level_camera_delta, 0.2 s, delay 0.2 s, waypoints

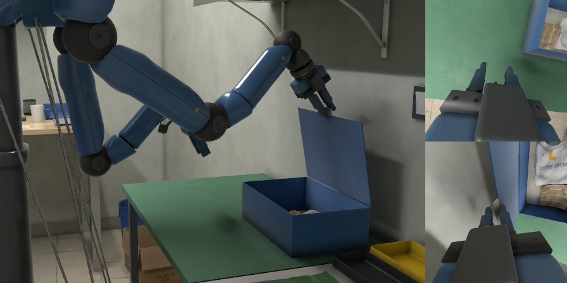R 323 179 1503, 55 82 19, -77 58 -26, 20. L -31 338 1706, 43 89 14, 32 0 -95, 43. Base. Camera 1334, 0 18 98, 100 0 0

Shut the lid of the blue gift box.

R496501499 L500500500 B500500500
